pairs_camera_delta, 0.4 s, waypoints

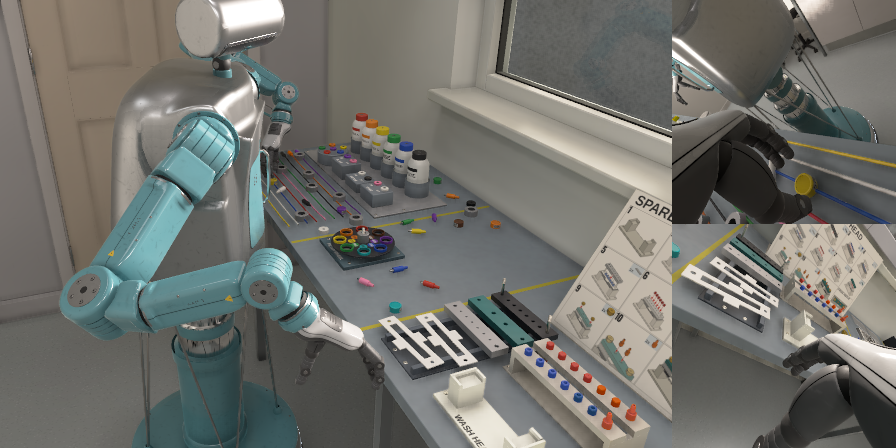R 4 246 995, -1 89 45, 100 1 1, 96, tips 15 -12 123, 23 106 124, 6 106 125. L -187 -159 1828, -1 89 45, 21 -44 87, 44, tips 15 -18 125, 24 -76 125, 7 -76 126. Base. Camera 725, 1 -89 -45

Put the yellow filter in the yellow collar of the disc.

R: position x=+0 y=+0 z=+0 | L: position x=+1 y=+17 z=+7 rotation rx=+0.2 ry=+0.0 rz=+0.0 grip=-11 thumb thumb_x=+0 thumb_y=-6 thumb_z=+0 index index_x=+0 index_y=+5 index_z=+0 middle middle_x=+0 middle_y=+6 middle_z=+0 | base forward=+0 left=+0 turn_left=+0.0
